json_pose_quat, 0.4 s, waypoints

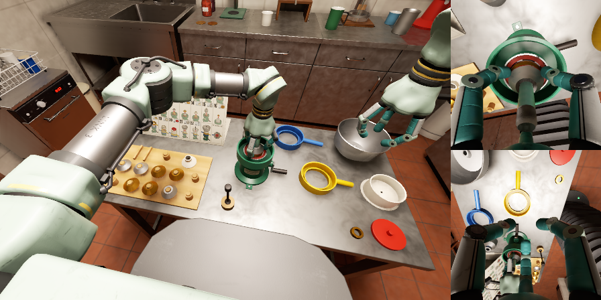R 503 -299 1070, 0 0 -100, -89 45 0, 38, tips 0 -27 147, 23 13 147, -23 13 146. L 545 -10 909, 0 0 -100, 21 -98 0, 53, tips 0 34 147, 29 -17 146, -31 -17 147. Base. Head 11 50. Camera 103 12 1411, 63 12 -77, 19 -98 0
{"right": {"position": [0.503, -0.299, 1.070], "rotation": [0.002, -0.525, 0.851, 0.001], "gripper": 0.038, "thumb": [0.000, -0.027, 0.147], "index": [0.023, 0.013, 0.147], "middle": [-0.023, 0.013, 0.146]}, "left": {"position": [0.545, -0.010, 0.909], "rotation": [0.000, 0.994, 0.106, 0.000], "gripper": 0.053, "thumb": [0.000, 0.034, 0.147], "index": [0.029, -0.017, 0.146], "middle": [-0.031, -0.017, 0.147]}, "base": [0.000, 0.000, 0.000], "head": [0.187, 0.874]}

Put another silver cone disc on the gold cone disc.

{"right": {"position": [0.504, -0.300, 1.070], "rotation": [0.002, -0.524, 0.851, 0.000], "gripper": 0.040, "thumb": [0.000, -0.029, 0.147], "index": [0.025, 0.014, 0.147], "middle": [-0.026, 0.014, 0.146]}, "left": {"position": [0.545, -0.010, 0.905], "rotation": [0.000, 0.994, 0.107, 0.000], "gripper": 0.038, "thumb": [0.000, 0.029, 0.145], "index": [0.024, -0.014, 0.145], "middle": [-0.025, -0.014, 0.145]}}
